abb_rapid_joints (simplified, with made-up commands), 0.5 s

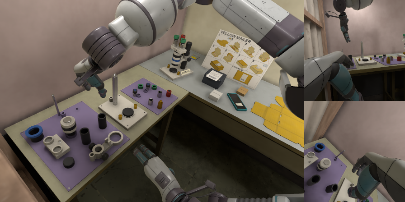R joints 140 23 -117 104 68 -85 91, 757 -48 215, -7 -27 -96, 97 -25 0, 53, tips 21 22 153, 34 95 154, 9 95 154. L joints 1 12 -12 141 28 -42 9, 458 18 31, 32 -60 -73, -89 9 -46, 119, tips 21 14 152, 30 -130 154, 6 -130 154. Torso joints 420. Base. Camera 402 366 636, 22 -72 -65, -91 -39 13
T_ROB_R: MoveAbsJ [140.0,22.7,-116.6,103.9,68.3,-85.0,91.5], v10, fine, tool0;
T_ROB_R: g_MoveTo 52.5;
T_ROB_R: Set_thumb [21.3,21.7,153.0];
T_ROB_R: Set_index [34.0,94.5,154.2];
T_ROB_R: Set_middle [8.9,94.8,154.1];
T_ROB_L: MoveAbsJ [0.7,12.2,-11.6,141.1,28.3,-42.3,9.4], v10, fine, tool0;
T_ROB_L: g_MoveTo 119.0;
T_ROB_L: Set_thumb [21.4,13.5,151.9];
T_ROB_L: Set_index [29.9,-129.7,153.6];
T_ROB_L: Set_middle [5.8,-130.2,154.5];
Set_torso [420.1];
Set_base [0.0,0.0,0.0];

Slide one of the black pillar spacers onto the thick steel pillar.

T_ROB_R: MoveAbsJ [139.4,20.7,-118.2,106.5,61.0,-76.1,77.9], v100, fine, tool0;
T_ROB_R: Set_thumb [21.5,22.0,153.0];
T_ROB_R: Set_index [33.9,94.6,154.1];
T_ROB_R: Set_middle [8.8,94.8,154.1];
T_ROB_L: MoveAbsJ [0.7,12.2,-11.7,141.0,28.4,-42.2,9.4], v10, fine, tool0;
T_ROB_L: Set_thumb [21.3,13.5,151.9];
T_ROB_L: Set_index [30.0,-129.6,153.6];
T_ROB_L: Set_middle [5.8,-130.1,154.5];
Set_base [0.1,0.1,0.0];
